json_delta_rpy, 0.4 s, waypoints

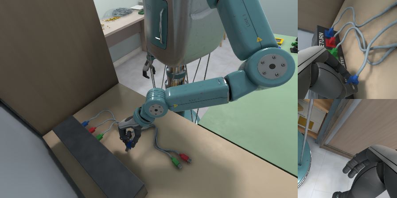R 52 -281 615, -29 0 -96, 96 0 -29, 43, tips 15 18 124, 21 76 125, 4 76 125. L 438 343 837, 27 30 -91, -66 75 5, 2, tips 15 -36 124, 16 -61 125, 6 -45 63. Base. Camera 452 642 1339, -25 -66 -70, -89 44 -10

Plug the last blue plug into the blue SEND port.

{"right": {"position": {"x": 0.2, "y": 0.0, "z": -0.3}, "thumb": {"thumb_x": 0.1, "thumb_y": -0.3, "thumb_z": 0.0}, "index": {"index_x": -0.1, "index_y": 0.3, "index_z": 0.1}, "middle": {"middle_x": 0.0, "middle_y": -0.2, "middle_z": -0.1}}, "left": {"position": {"x": 27.2, "y": 6.7, "z": -1.4}, "rotation": {"roll": -2.2, "pitch": -1.0, "yaw": -15.5}, "grip": 0.00, "thumb": {"thumb_x": 4.9, "thumb_y": -36.7, "thumb_z": -20.6}, "index": {"index_x": 8.0, "index_y": 36.8, "index_z": -20.9}, "middle": {"middle_x": -0.1, "middle_y": 0.5, "middle_z": 0.2}}}
